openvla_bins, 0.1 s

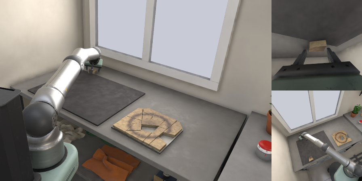R -298 -150 1676, -21 34 92, -98 -14 -17, 71. Base. Camera 685, 6 -88 -46

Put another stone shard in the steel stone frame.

128 128 128 128 128 128 72 128 128 128
